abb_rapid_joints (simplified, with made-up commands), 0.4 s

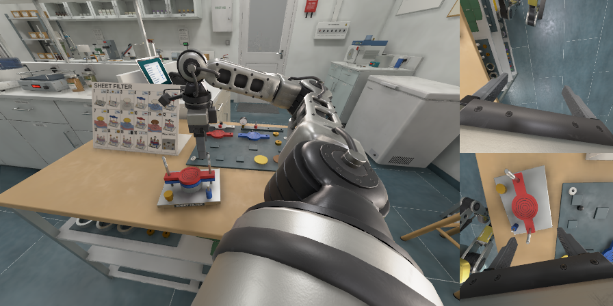R joints 106 86 -88 119 -80 105 0, 331 -378 961, 0 0 -100, 56 -83 0, 81. L joints 136 40 -99 82 123 -115 47, 406 224 1171, 0 0 -100, 0 100 0, 110. Torso joints 324. Base. Head -62 36. Camera 81 -77 1212, 38 -71 -59, -88 -47 0
T_ROB_R: MoveAbsJ [106.4,85.5,-88.1,118.6,-80.1,105.3,0.4], v10, fine, tool0;
T_ROB_R: g_MoveTo 81.2;
T_ROB_L: MoveAbsJ [135.8,40.2,-98.5,82.1,123.2,-115.2,47.0], v10, fine, tool0;
T_ROB_L: g_MoveTo 110.0;
Set_torso [323.5];
Set_base [0.0,0.0,0.0];
Set_head [-62.0,36.1];

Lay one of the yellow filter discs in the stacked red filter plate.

T_ROB_R: MoveAbsJ [113.8,98.8,-91.6,117.5,-82.9,111.1,-14.8], v300, fine, tool0;
T_ROB_L: MoveAbsJ [135.8,40.2,-98.5,82.1,123.2,-115.2,46.9], v10, fine, tool0;
